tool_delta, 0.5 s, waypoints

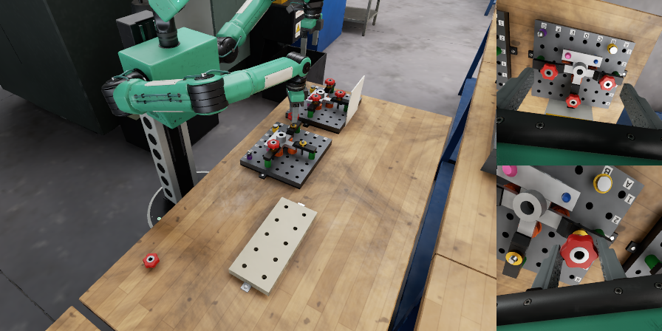R 147 693 1034, -1 100 0, -6 0 100, 44. L 232 539 1307, -1 100 0, 51 1 86, 110. Base. Camera 824, -3 67 74, 100 4 0

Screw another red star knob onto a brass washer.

R498500508500499501490 L500498500 B500500500
